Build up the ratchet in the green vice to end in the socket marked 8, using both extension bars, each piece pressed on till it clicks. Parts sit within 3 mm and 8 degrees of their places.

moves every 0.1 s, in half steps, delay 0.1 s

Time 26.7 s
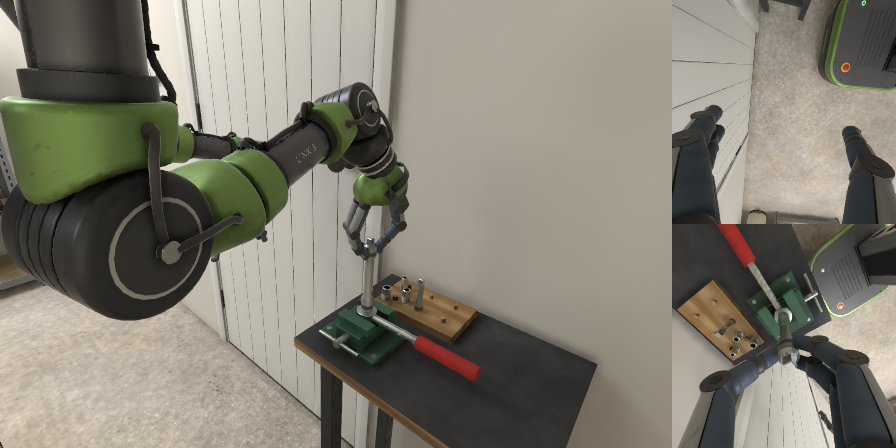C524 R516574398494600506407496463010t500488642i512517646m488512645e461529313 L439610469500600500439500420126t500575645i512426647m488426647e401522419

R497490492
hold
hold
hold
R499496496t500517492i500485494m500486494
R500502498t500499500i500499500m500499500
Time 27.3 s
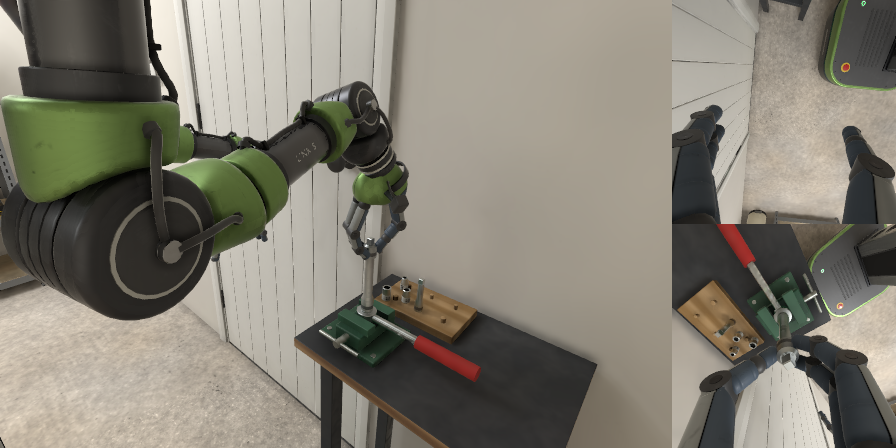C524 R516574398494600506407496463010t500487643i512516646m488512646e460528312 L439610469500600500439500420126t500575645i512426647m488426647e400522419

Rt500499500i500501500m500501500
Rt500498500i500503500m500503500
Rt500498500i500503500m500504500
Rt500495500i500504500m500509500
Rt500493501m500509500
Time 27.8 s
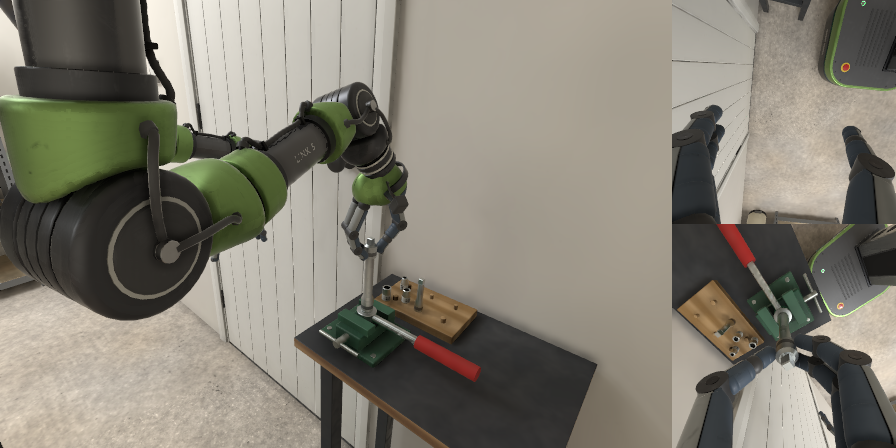C524 R516574398494600506407497463018t500483643i512520646m488516646e461528313 L438610469500600500439500420126t500575645i512426647m488426647e401521419

Rt500495502m500507500
R498492498t500499501i500499500m500501500
R498480498t500501501m500498500
R500460500498498500500
R500436500498496500500
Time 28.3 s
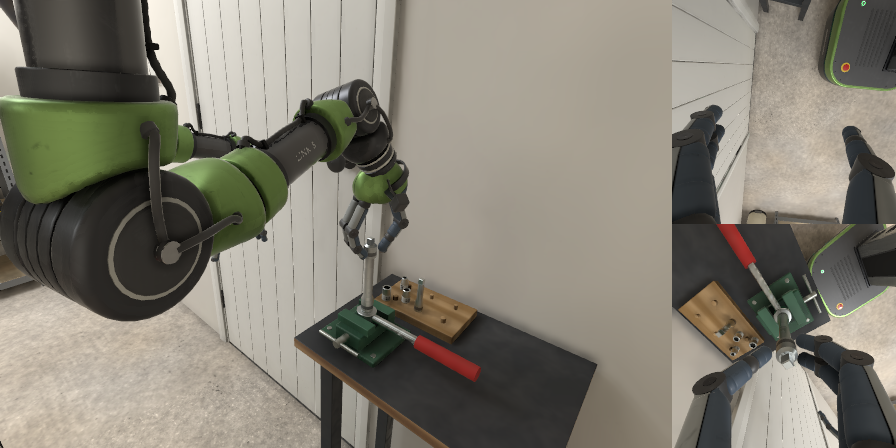C524 R516572397494600506407497463026t500478645i512521646m488521646e461528313 L438610469500600500439500420126t500575645i512426647m488426647e401522419

R511432506496492499500
R527446514496486499500
R549480527494480499500
R571518537491478497500
R582550546491478497500
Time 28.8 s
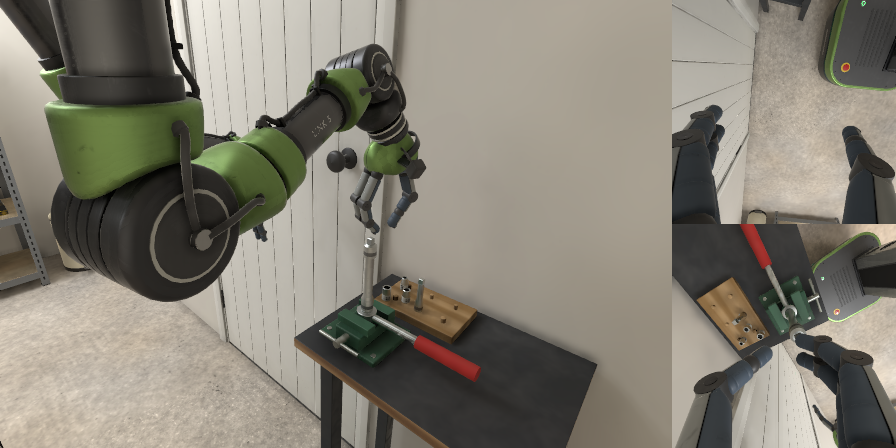C524 R521563400494600502411496455025t500479645i512521646m488521646e464529319 L438610469500600500439500420126t500575645i512426647m488426647e401521419

R584572547493482497500
R580588544496486499500
R573598537
R557596529500496498500
R540584520502498498500
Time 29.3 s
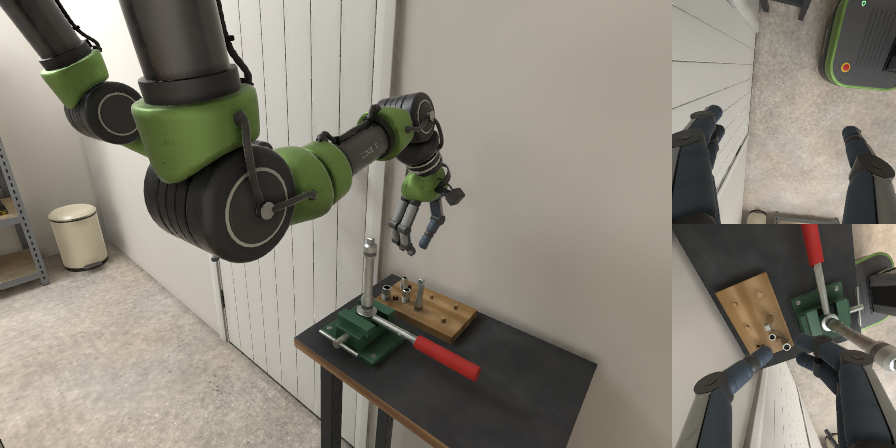C524 R539580410495600497417494445025t500479645i512521646m488521646e474528333 L439610469500600500439500420126t500575645i512426647m488426647e401522419

R522564511
R509542505
R502522502
hold
hold
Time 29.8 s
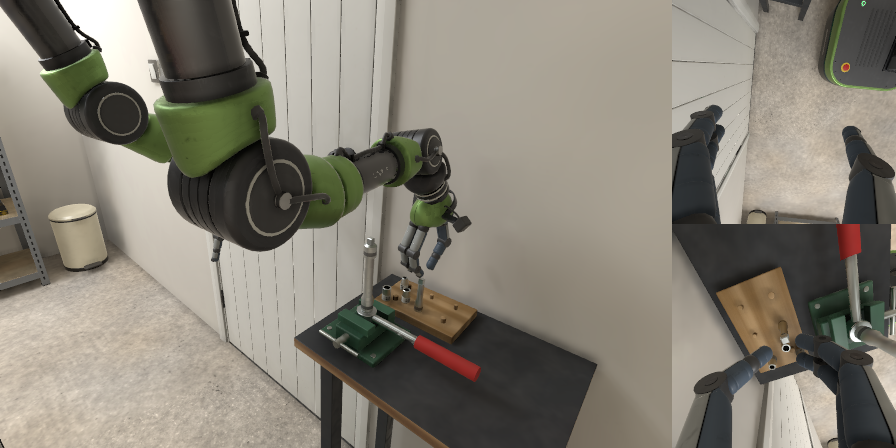C524 R543591412495600497417495445025t500479645i512521646m488521646e477527336 L438610469500600500439500420126t500575645i512426647m488426647e401522419

hold
R499498496500504500500
R501498496500508500500
R503498495500512500500
R505504495500516500500
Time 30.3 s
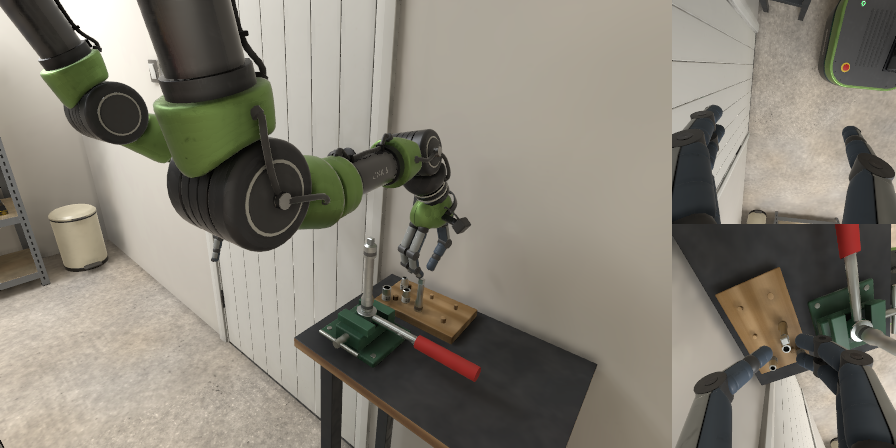C524 R543591412495600497415495447025t500479645i512521646m488521646e477527336 L438610469500600500439500420126t500575645i512426647m488426647e401522419

R503522495500516500500
R501544496500516500500
R499568496500512500500
R500582498
R498576498
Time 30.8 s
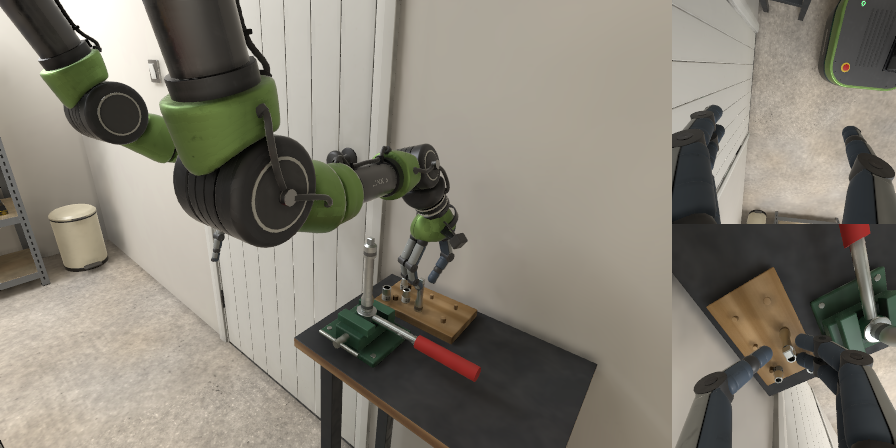C524 R544600411495600498410494457025t500479645i512521646m488521646e478527338 L438610469500600500439500420126t500575645i512426647m488426647e401522419

R498560500t500504500i500496500m500497500
R498542498t500505500i500495500m500496500
R498530498t500505500i500495500m500496500
R500516498t500505500i500495500m500496500
Rt500505500i500495500m500496500
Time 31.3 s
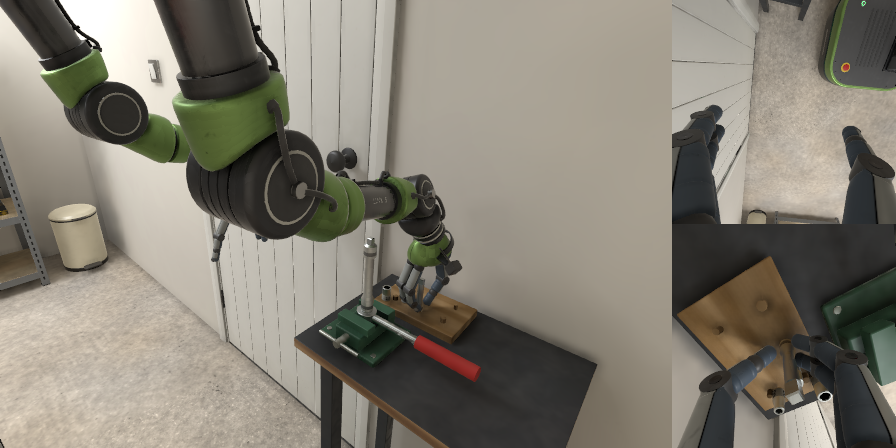C524 R544611411495600498410494457016t500484645i512516647m488517646e480526340 L438610469500600500439500420126t500575645i512426647m488426647e401522419

Rt500505500i500495500m500496500
Rt500505500i500495500m500496500
Rt500503499i500498499m500498499
Rt500508496i500494497m500494497
Rt500514493i500489495m500489496
Rt500515492i500488495m500488495
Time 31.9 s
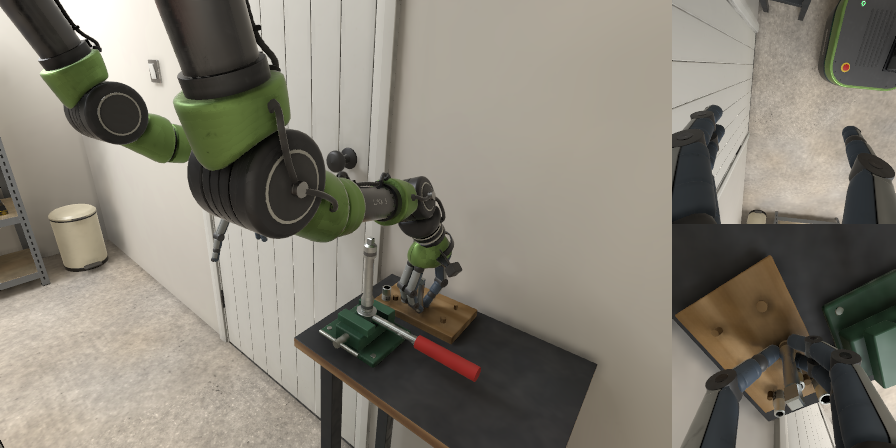C524 R544612411495600498410494457008t500488646i512512647m488514646e480526341 L438610469500600500439500420126t500575645i512426647m488426647e401522419

Rt500514493m500487495
hold
R498498498t500513494i500488495
R498496498
R498488498
R498474498
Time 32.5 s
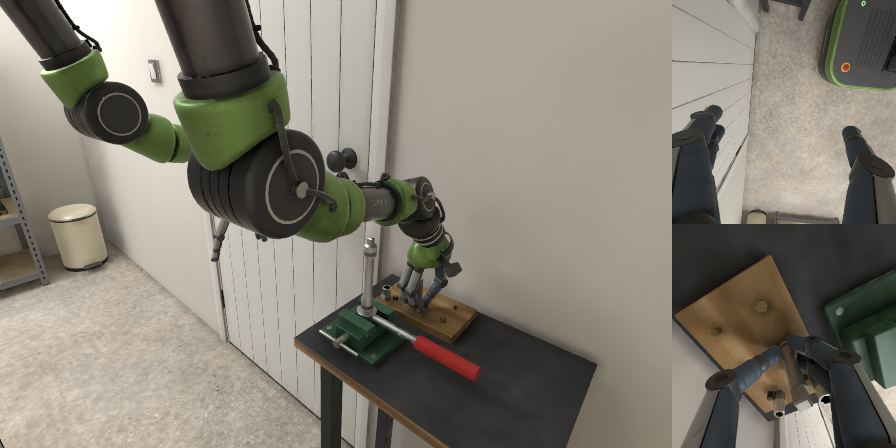C524 R544612411495600498410495457006t500490644i512511646m488514646e480526341 L438610469500600500439500420126t500575645i512426647m488426647e401522419

R495456497
R491438495
R482416489500498500500
R471400482
R458390476500496502500
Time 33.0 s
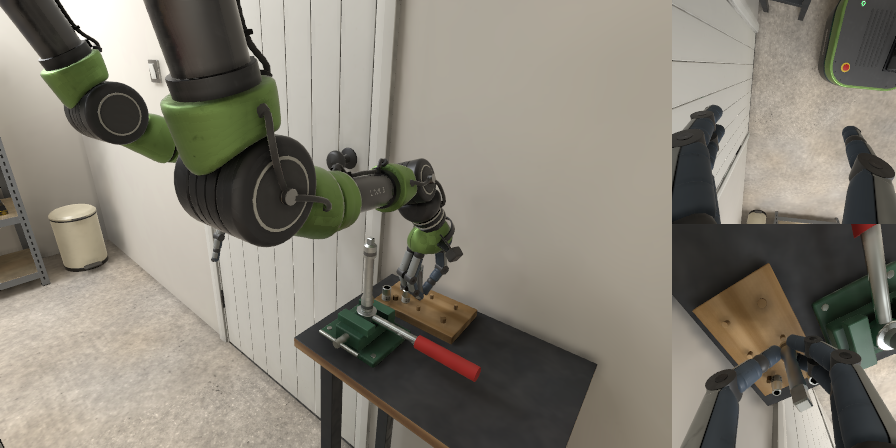C524 R543602411495600498410495457006t500490644i512511646m488514646e477527337 L439610469500600500439500420126t500575645i512426647m488426647e401522419

R451386473
R445388472499498504500
R442390469499498504500
R438392467
R434396466498496502500
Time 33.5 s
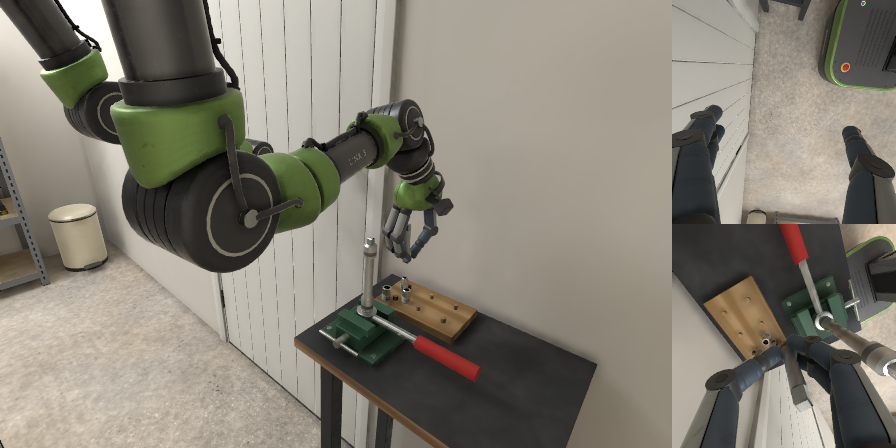C524 R533578406494600498411494455006t500490644i512511646m488514646e470529328 L438610469500600500439500420126t500575645i512426647m488426647e401522419

R434406464
R435422464498498502500
R447452470
R458482478
R475502486500498502500
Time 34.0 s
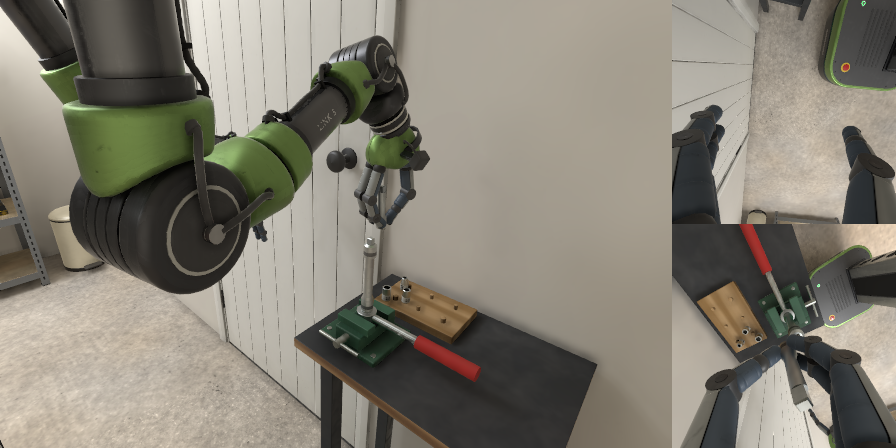C524 R519559399493600498412493454006t500490644i512511646m488514646e465529321 L438610469500600500439500420126t500575645i512426647m488426647e401522419

R487510492500498502500
R495508497
hold
Rt500512495m500486494
hold
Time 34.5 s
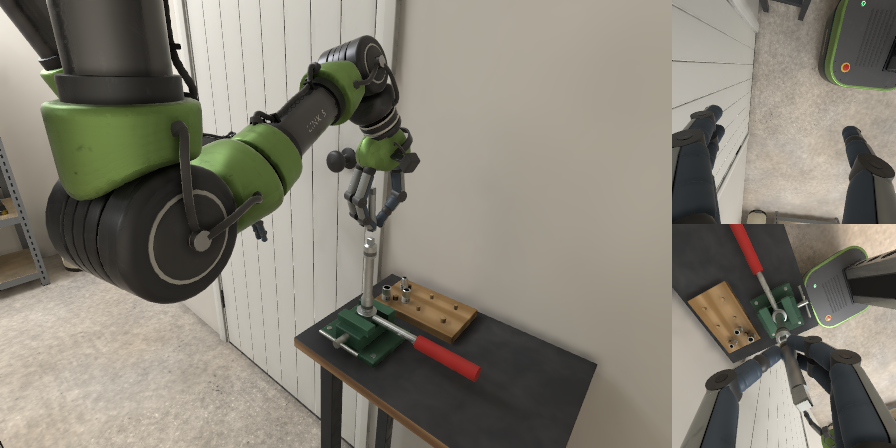C524 R516560397492600498412492453006t500490644i512511646m488514646e464529318 L438610469500600500439500420126t500575645i512426647m488426647e401521419

hold
R500512500496504503500
R500522502495508505500
R500526502
R500522500
